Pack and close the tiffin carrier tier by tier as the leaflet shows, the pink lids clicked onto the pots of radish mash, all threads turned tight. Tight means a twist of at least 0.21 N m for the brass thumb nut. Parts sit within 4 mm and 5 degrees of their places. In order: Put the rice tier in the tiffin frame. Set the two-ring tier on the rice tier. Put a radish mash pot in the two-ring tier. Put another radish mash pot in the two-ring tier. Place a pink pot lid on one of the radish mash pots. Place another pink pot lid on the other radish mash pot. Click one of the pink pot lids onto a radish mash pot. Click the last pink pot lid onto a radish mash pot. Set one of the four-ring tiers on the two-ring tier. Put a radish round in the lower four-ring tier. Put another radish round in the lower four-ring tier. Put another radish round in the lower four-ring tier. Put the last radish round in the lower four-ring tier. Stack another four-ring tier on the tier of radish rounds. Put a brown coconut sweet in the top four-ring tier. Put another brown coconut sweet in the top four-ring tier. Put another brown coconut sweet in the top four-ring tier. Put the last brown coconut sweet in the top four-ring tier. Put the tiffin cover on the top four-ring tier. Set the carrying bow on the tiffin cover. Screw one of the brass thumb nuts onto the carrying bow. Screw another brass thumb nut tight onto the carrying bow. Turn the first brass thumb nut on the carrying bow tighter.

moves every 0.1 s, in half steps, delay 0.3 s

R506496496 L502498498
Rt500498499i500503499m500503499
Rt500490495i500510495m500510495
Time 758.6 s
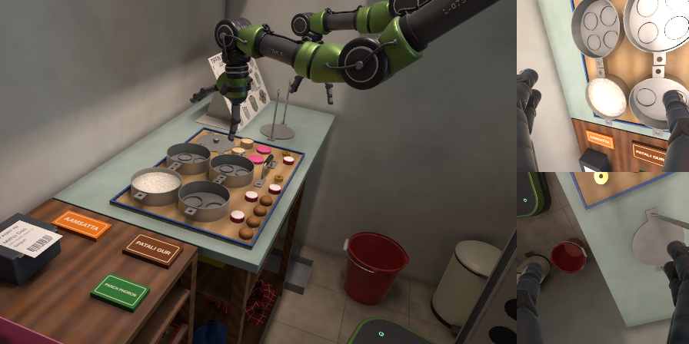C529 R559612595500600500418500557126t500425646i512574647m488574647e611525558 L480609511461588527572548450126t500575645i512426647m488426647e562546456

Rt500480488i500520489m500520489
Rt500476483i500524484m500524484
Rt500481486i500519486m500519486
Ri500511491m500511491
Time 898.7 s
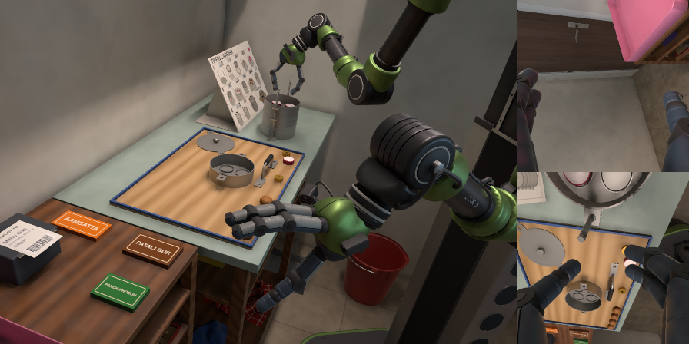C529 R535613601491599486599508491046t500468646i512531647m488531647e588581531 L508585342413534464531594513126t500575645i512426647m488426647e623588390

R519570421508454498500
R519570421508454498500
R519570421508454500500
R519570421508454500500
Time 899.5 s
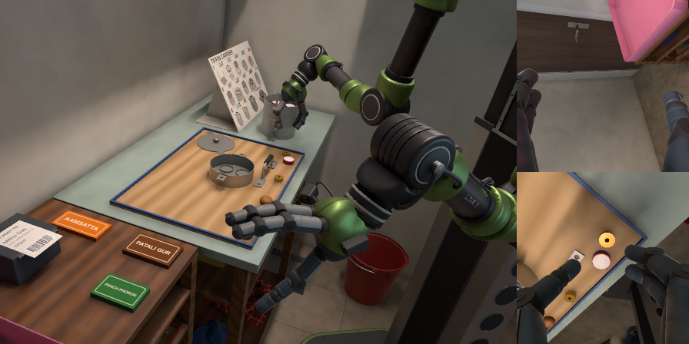C529 R541636575500600494590503544046t500468646i512531647m488531647e595587510 L508585342413534464531594513126t500575645i512426647m488426647e623588390

R512534459504478502500
R507520478502486502500
hold
R502502496500498500500
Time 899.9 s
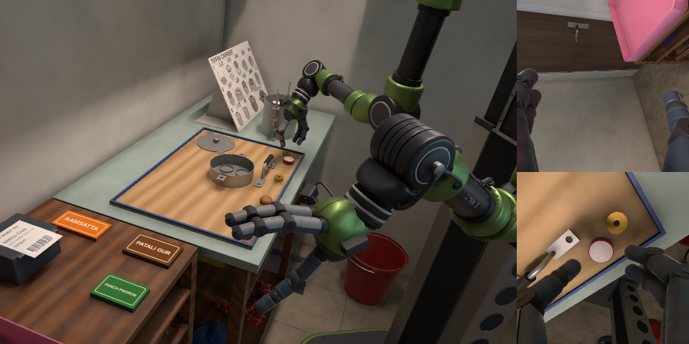C529 R543645565501600499579500561046t500468646i512531647m488531647e599588501 L508586342413534464531594513126t500575645i512426647m488426647e623588390

hold
hold
hold
R504514502500494500500
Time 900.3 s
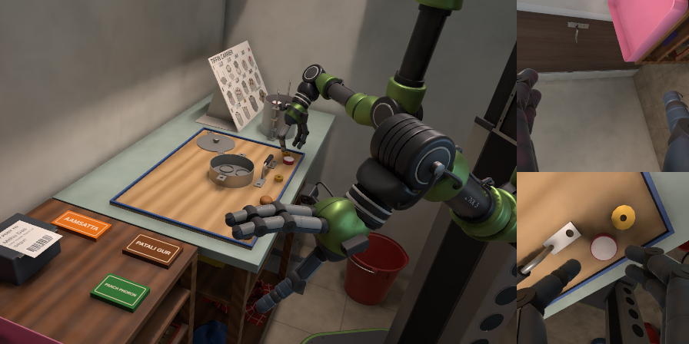C529 R544648562500600500575500566046t500468646i512531647m488531647e600588499 L508585342413534464531594513126t500575645i512426647m488426647e623588390

R504532502500490500500
R504550502500488500500
R504558502
R504552500
R504538500500498500500
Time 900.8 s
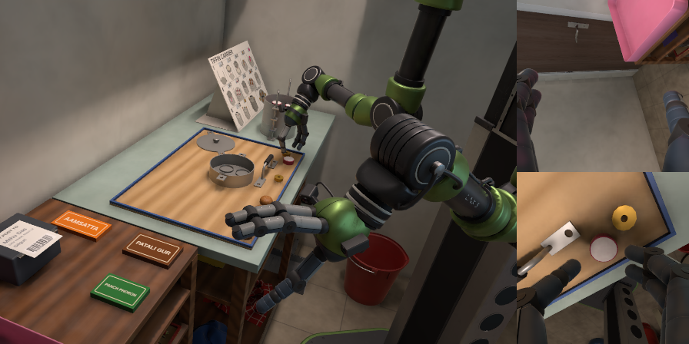C529 R544650562500600500573500568046t500468646i512531647m488531647e599588500 L508585342413534464531594513126t500575645i512426647m488426647e623588390

R502520500
hold
hold
Rt500505500i500495500m500495500
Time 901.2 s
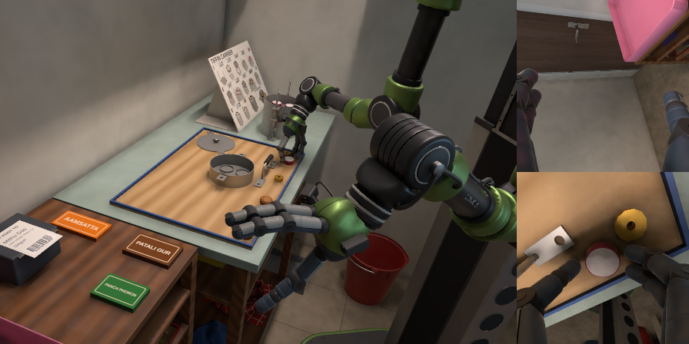C529 R544659563501600500571500570046t500468646i512531647m488531647e599588501 L508585342413534464531594513126t500575645i512426647m488426647e623588390

Rt500512500i500489500m500488500
Rt500504499i500497499m500497499
Rt500503500i500497500m500497500
Rt500504499i500498499m500497499
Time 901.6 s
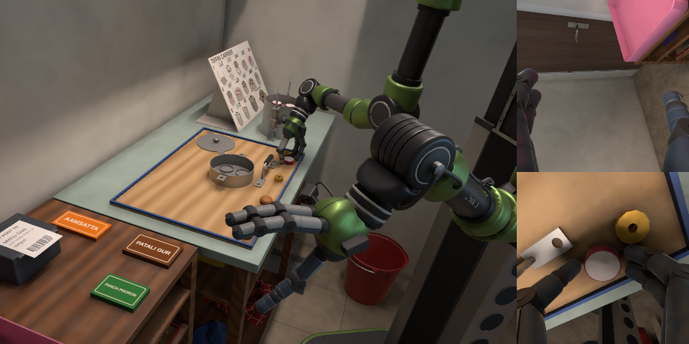C529 R544660563501600500571500571044t500469646i512530647m488530647e598588502 L508585342413534464531594513126t500575645i512426647m488426647e623588390

Rt500508498i500494499m500494499
Rt500510497i500492498m500492498
Rt500510497i500492498m500492498
hold
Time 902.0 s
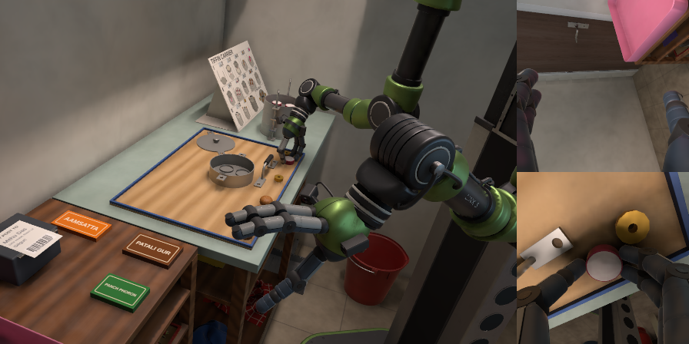C529 R544660563501600500571500571033t500475646i512525647m488525647e598588502 L508585342413534464531594513126t500575645i512426647m488426647e623588390

hold
Rm500492498
hold
R502500502
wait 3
R502480500
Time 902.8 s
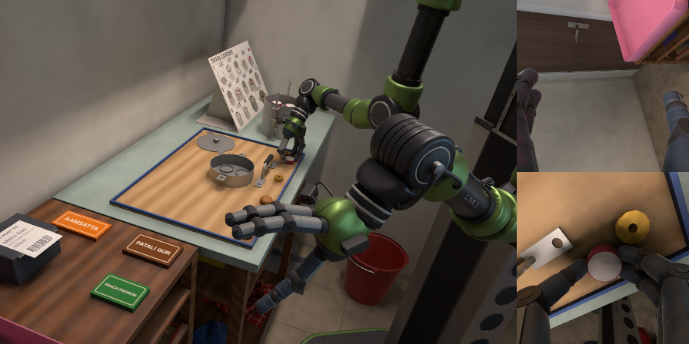C529 R544660563501600500571500571030t500477645i512524646m488524647e598588502 L508585342413534464531594513126t500575645i512426647m488426647e623588390

R502462502500502500500
R501442512502510498500
R501432524502518496500
R498428538504530492500
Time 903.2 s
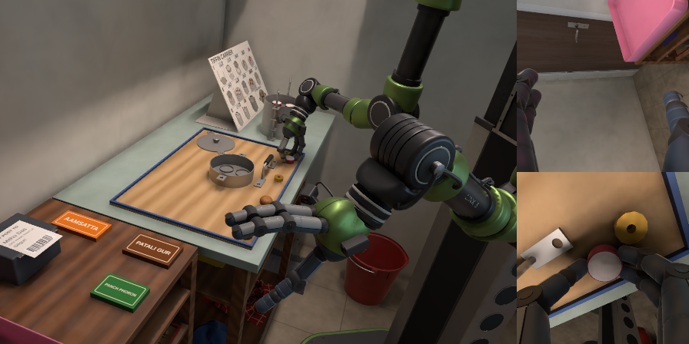C529 R544659563501600500571500571030t500477645i512524646m488524647e598588502 L508585342413534464531594513126t500575645i512426647m488426647e623588390

R497432548503538490500
R497434554505544488500
R497436558503546488500
R498436560503546486500
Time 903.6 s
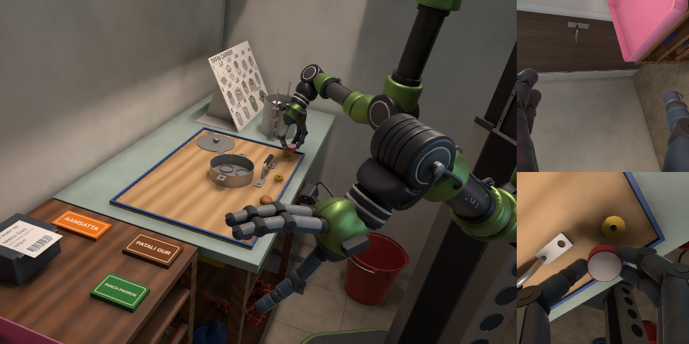C529 R544648567504600501579496562030t500477645i512524646m488524647e598588502 L508585342413534464531594513126t500575645i512426647m488426647e623588390

R498436560501546486500
R498436560501546486500
R498436560501546486500
R496436560501546486500
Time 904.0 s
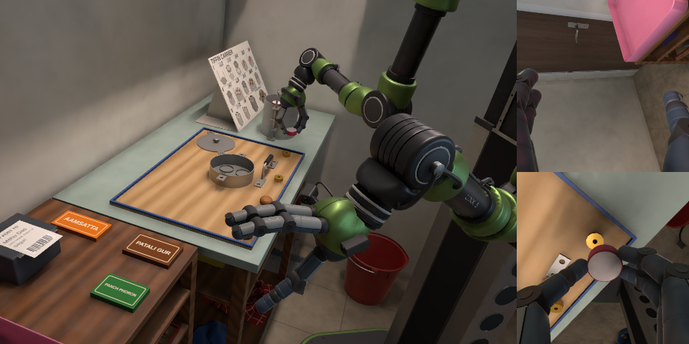C529 R543637577512599501591489539030t500477645i512524646m488524647e595587508 L508585342413534464531594513126t500575645i512426647m488426647e623588390

R496436560499546486500
R498434560497546486500
R498434562497546486500
R498434562495546486500
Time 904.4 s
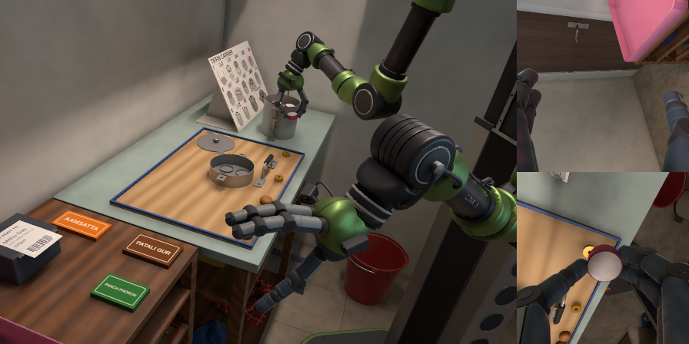C529 R543627588520598497597481513030t500477645i512524646m488524647e590585516 L508585342413534464531594513126t500575645i512426647m488426647e623588390

R498436562495546488500
R498442562495546488500
R500452562493546488500
R500474562493546488500
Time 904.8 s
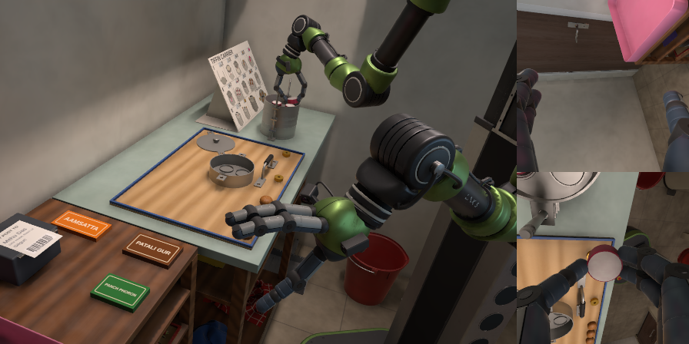C529 R542616598526596488595473487030t500477645i512524646m488524647e585582528 L508585342413534464531594513126t500575645i512426647m488426647e623588390

R500498562491546488500
R500524562491546490500
R500542562491546490500
R499552558492544492500
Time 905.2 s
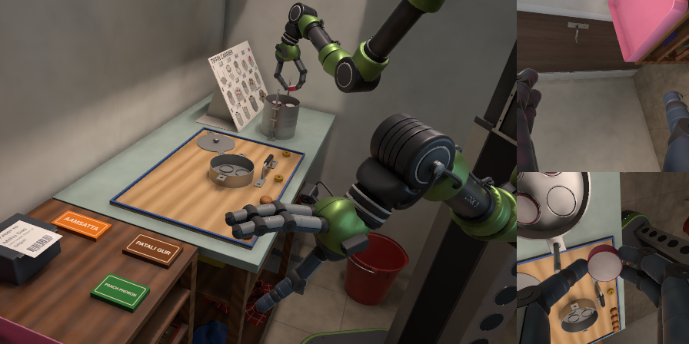C529 R541610609527593476587465464030t500477645i512524646m488524647e579575540 L508585342413534464531594513126t500575645i512426647m488426647e623588390

R499552554492540494500
R501542544494532496500
R502530532496524496500
hold
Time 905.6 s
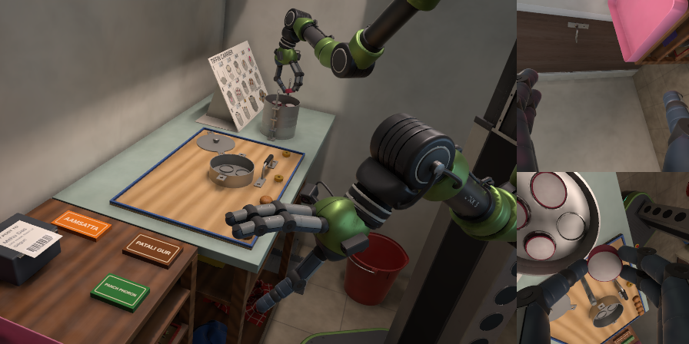C529 R541617619525590463572458445030t500477645i512524646m488524647e576568550 L508585342413534464531594513126t500575645i512426647m488426647e623588390

R502506506
hold
hold
hold
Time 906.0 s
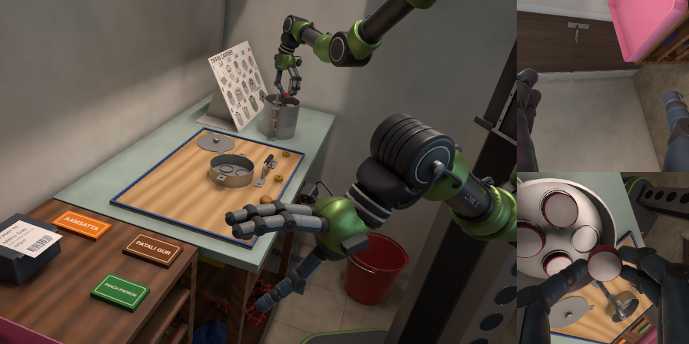C529 R541622624521588458563454437030t500477645i512524646m488524647e575562557 L508585342413534464531594513126t500575645i512426647m488426647e623588390

R502510498
R500526498
R500544498500500502500
R500556498
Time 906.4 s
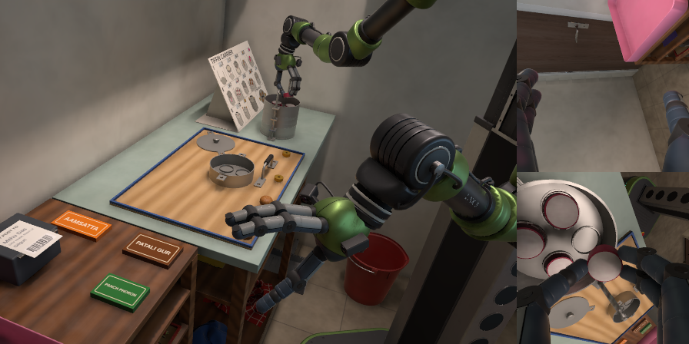C529 R541622624521588458563455437030t500477645i512524646m488524647e575562557 L508585342413534464531594513126t500575645i512426647m488426647e623588390

R502554498
R502544500
R502530500
R502518498t500506499i500494499m500494499
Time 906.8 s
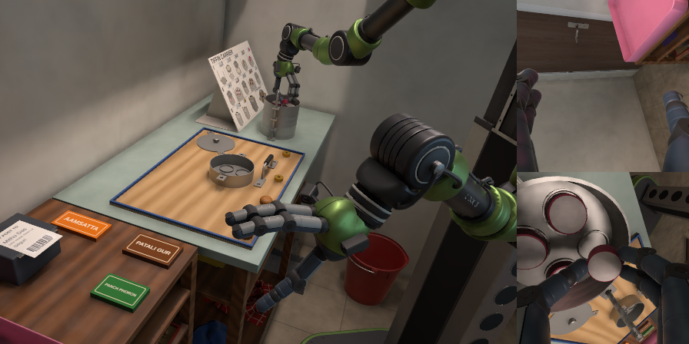C529 R540628624521588458563455437030t500477645i512524646m488524647e574561558 L508585342413534464531594513126t500575645i512426647m488426647e623588390

R502510498t500502500i500498500m500498500
Rt500499500i500501500m500501500
Rt500498500i500502500m500502500
Rt500497500i500503500m500503500
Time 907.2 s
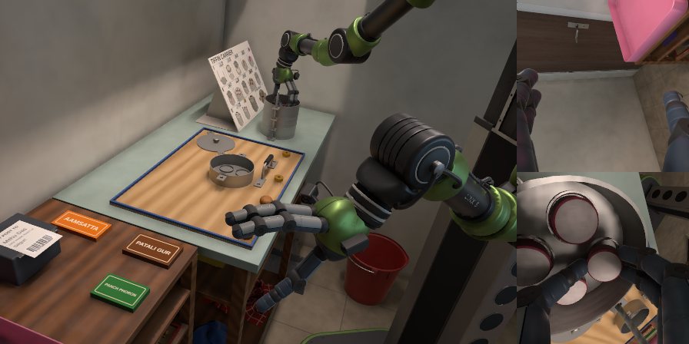C529 R540635624521588458563455437030t500476645i512524647m488524647e574560559 L508585342413534464531594513126t500575645i512426647m488426647e623588390

Rt500497500
hold
Rt500497500
hold
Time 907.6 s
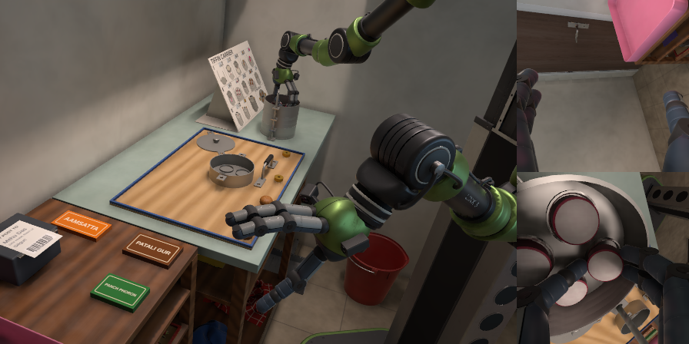C529 R540635624521588458564455437034t500475645i512526647m488526647e574560559 L508585342413534464531594513126t500575645i512426647m488426647e623588390

Rt500496500
hold
hold
Rt500496501
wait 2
R502482498
R502464498
R502438498
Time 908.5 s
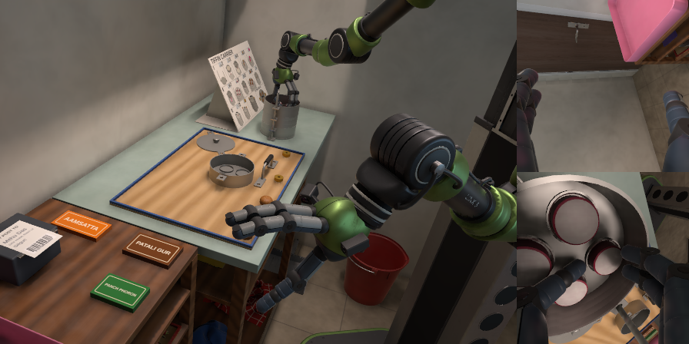C529 R540635624521588458564455437037t500473645i512527647m488528647e574560559 L508585342413534464531594513126t500575645i512426647m488426647e623588390

R502420498t500501500
R504422498
R504438498
R504462498
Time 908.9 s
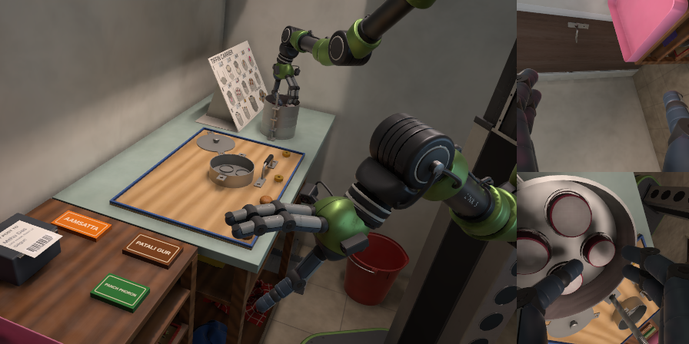C529 R540629624521588458564455437040t500470645i512527647m488528647e574561558 L508585342413534464531594513126t500575645i512426647m488426647e623588390

hold
hold
hold
hold
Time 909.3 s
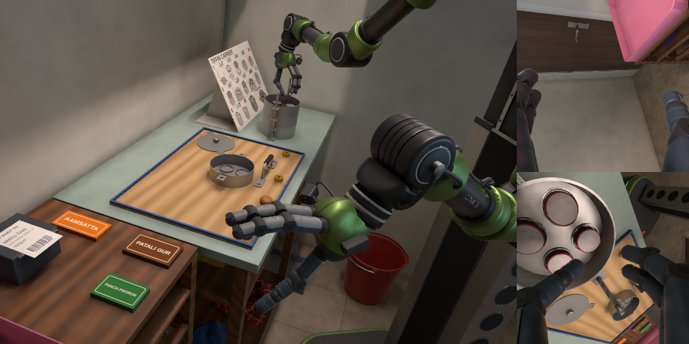C529 R540620624520589458564456437039t500471645i512527647m488528647e575562557 L508585342413534464531594513126t500575645i512426647m488426647e623588390

hold
hold
hold
R502496498
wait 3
R497486486502496500500t500496500i500504500m500504500
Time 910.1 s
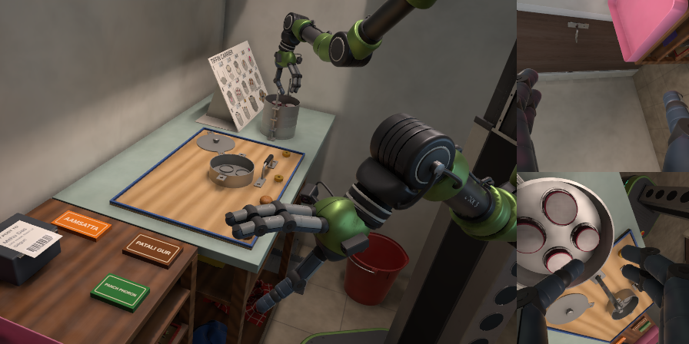C529 R540619624521588458563455437039t500471645i512527647m488528647e575562557 L508585342413534464531594513126t500575645i512426647m488426647e623588390

R490472473504492500500
R481452451510484499500t500490500i500511500m500510500
R472436434512478501500t500497500i500504500m500503500
R465436418514472501500t500491500i500510500m500510500
R460448408516468501500t500497500i500503500m500504500
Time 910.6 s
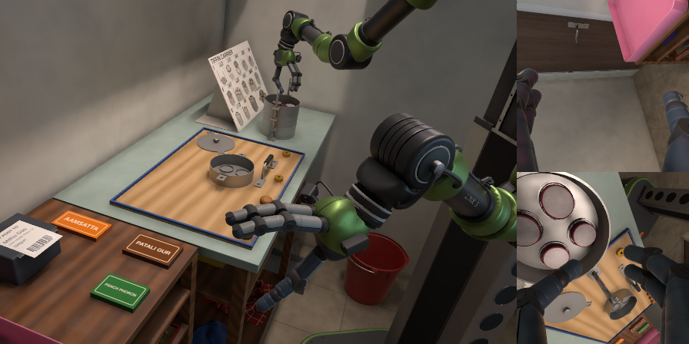C529 R539617622522589460565456438046t500468645i512531647m488531647e575563555 L508585342413534464531594513126t500575645i512426647m488426647e623588390

R458480398518464503500t500489500i500511500m500511500
R454512393518462505500t500497500i500503500m500503500
R453534391518460505500t500490500i500510500m500510500
R453544389518460507500t500496500i500504499m500504499
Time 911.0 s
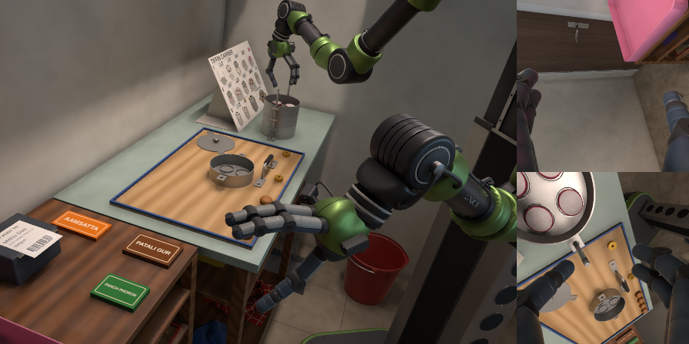C529 R533607609527592473575462446061t500460645i512539647m488539647e574571545 L508585342413534464531594513126t500575645i512426647m488426647e623588390

R453548389519460509500t500489500i500511499m500511499
R453548389519458511500t500496500i500504500m500504500
R453548391519458511500t500489500i500511500m500511500
R456548392517458511500t500496500i500504500m500504500
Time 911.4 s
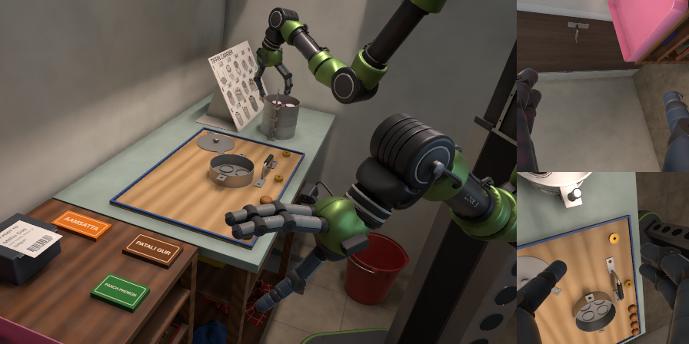C529 R524613591528595490587470461078t500452646i512547647m488547647e576579528 L508585342413534464531594513126t500575645i512426647m488426647e623588390

R456548392517460513500t500489500i500511500m500511500
R456548394515460515500t500495500i500505500m500505500
R458548394515460515500t500489500i500512500m500512500
R458548396513458515500t500494500i500505500m500505500
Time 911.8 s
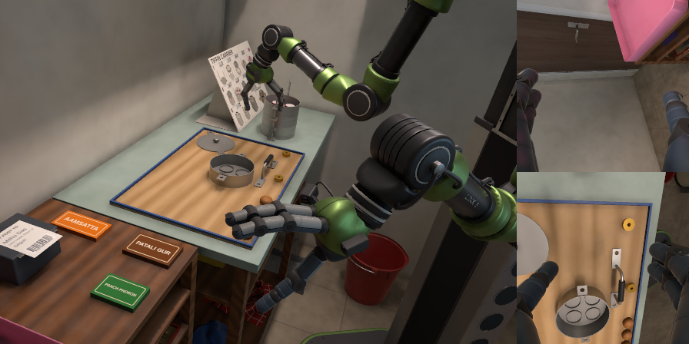C529 R516621573523597507596479481096t500443646i512556647m488556647e583585513 L508585342413534464531594513126t500575645i512426647m488426647e623588390

R458548396511458517500t500489499i500511499m500511499
R458548396511458517500t500495500i500505500m500504500
R458548398511458517500t500489497i500511497m500511497
R460548400509458517500t500497499i500503499m500503499
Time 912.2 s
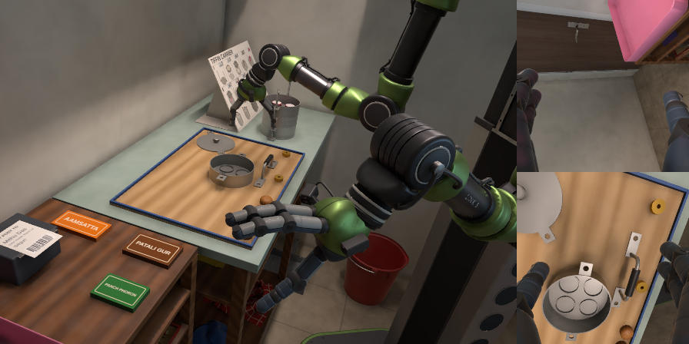C529 R508630556512597520599487503118t500432646i512567647m488567647e591587503 L508585342413534464531594513126t500575645i512426647m488426647e623588390

R460544406507460518500t500490495i500510495m500510495
R465540414507464518500t500484489i500516489m500516489
R472532432505472514500t500481488i500519488m500519488
R481524451503478510500t500487491
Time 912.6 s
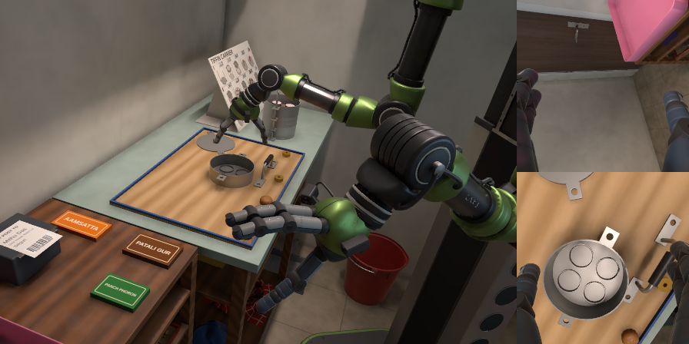C529 R501637541499596527597495523126t500423644i512576645m488576645e599588498 L508585342413534464531594513126t500575645i512426647m488426647e623588390

R490512473
R497506488
hold
hold
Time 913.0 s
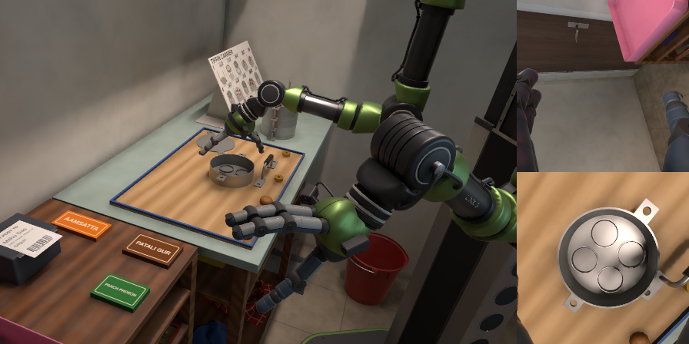C529 R495643528486595529591501542126t500404632i512594634m488594634e602588497 L508585342413534464531594513126t500575645i512426647m488426647e623588390

hold
hold
hold
R500498502
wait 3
R500516502500500502500
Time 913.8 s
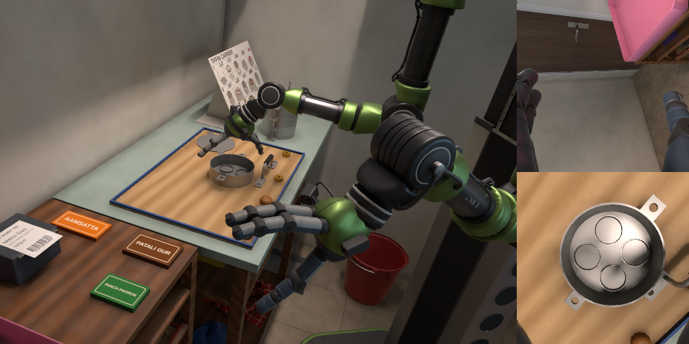C529 R494644527485595529590502543126t500403631i512596633m488595633e602588497 L508585342413534464531594513126t500575645i512426647m488426647e623588390

R500532502
R500550502
R500558502
R502550502
R502536502
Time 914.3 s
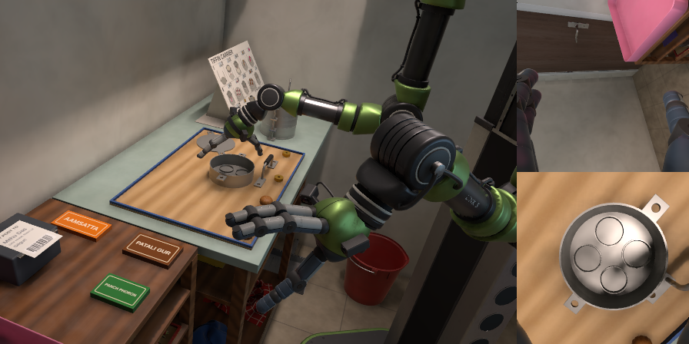C529 R494646527484594529590502543126t500403631i512596633m488595633e602588497 L508585342413534464531594513126t500575645i512426647m488426647e623588390

R502520500
hold
hold
Rt500503501i500496502m500496502
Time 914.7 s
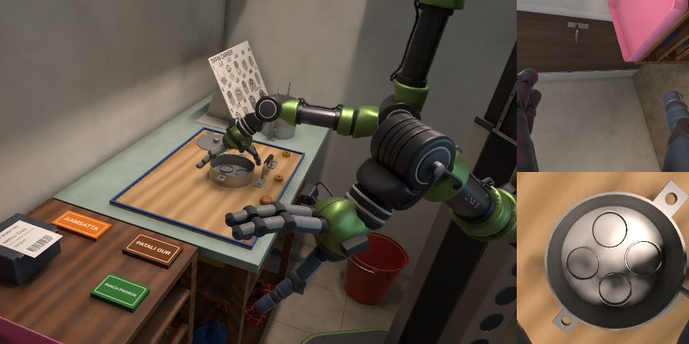C529 R494654528484594529590502543126t500403631i512596633m488595633e601588498 L508586342413534464531594513126t500575645i512426647m488426647e623588390

Rt500511507i500488508m500488508
Rt500511508i500488508m500488508
Rt500512509i500489508m500488508
Rt500511507i500487508m500501499
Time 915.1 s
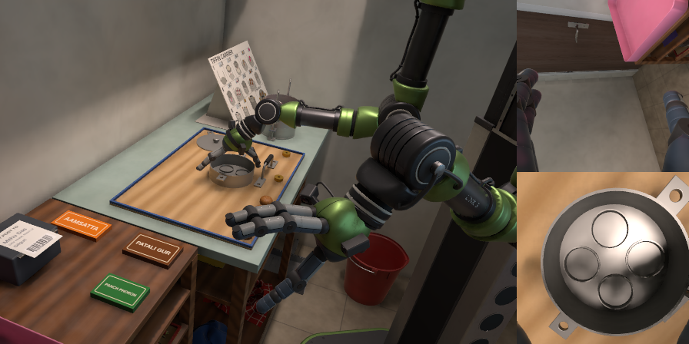C529 R494656528484594529590503543126t500404632i512595633m488595633e601588498 L508585342413534464531594513126t500575645i512426647m488426647e623588390

Rt500513506i500500499
Rt500513504i500503498
Rt500505502i500493503m500493504
Rt500515505i500476509m500481509
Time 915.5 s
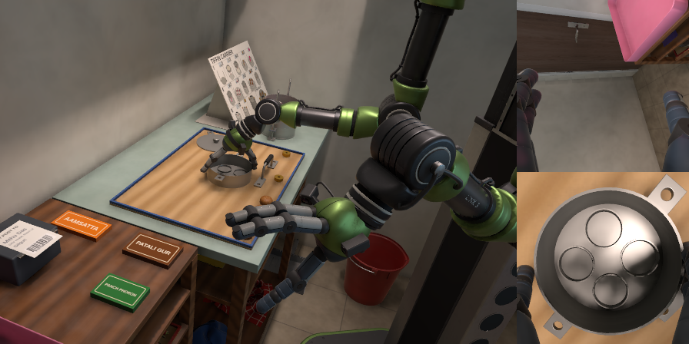C529 R494656528484594529590502543126t500420642i512580643m488585640e601588498 L508585342413534464531594513126t500575645i512426647m488426647e623588390

Rt500528507i500462511m500470511
Rt500535506i500461509m500472508
Rt500540507i500458510m500471509
hold
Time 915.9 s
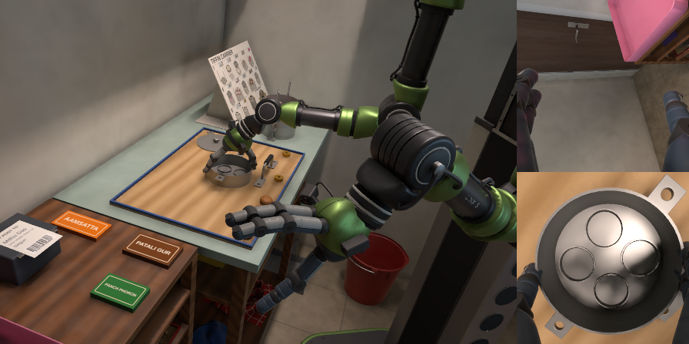C529 R494656528484594529590502543126t500426645i512580643m488580642e601588498 L508585342413534464531594513126t500575645i512426647m488426647e623588390

hold
R502486504
R505470510
R510446531
R517430553m500474508
R527418579
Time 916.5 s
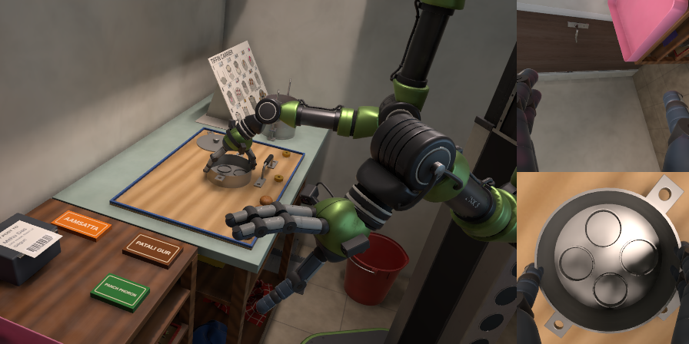C529 R494655528484594529590502543126t500427645i512579644m488578643e601588498 L508586342413534464531594513126t500575645i512426647m488426647e623588390

R534416598
R537418610
R535420614
R535420614i500458509m500475507
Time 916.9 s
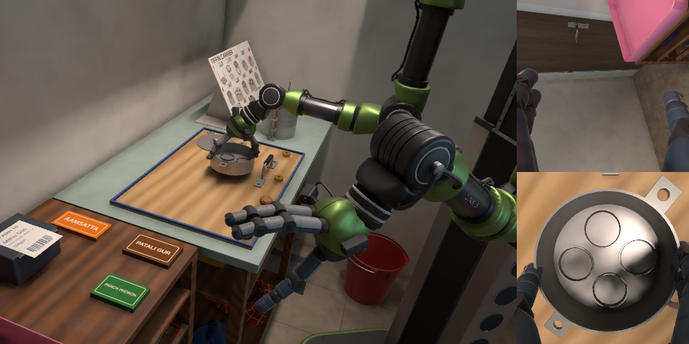C529 R496645535484594528590503543126t500426645i512578644m488578644e602588497 L508585342413534464531594513126t500575645i512426647m488426647e623588390

R537418614
R539418614
R539418614
R537418614
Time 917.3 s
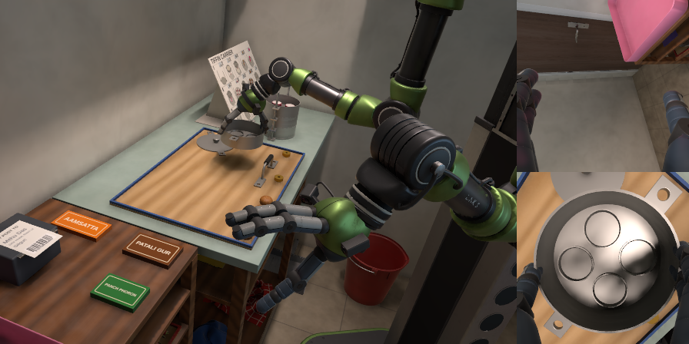C529 R502632554483594528590503543126t500426645i512578645m488578644e599588499 L508585342413534464531594513126t500575645i512426647m488426647e623588390

R537420614
R537420614
R539422616i500457509m500477507
R541432620
